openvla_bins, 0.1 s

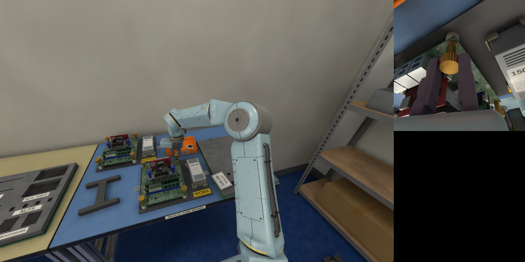R -93 117 712, 0 85 53, 100 3 -4, 22. Camera 527, 0 -85 -53

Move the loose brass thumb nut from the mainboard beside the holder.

128 128 128 128 114 119 55
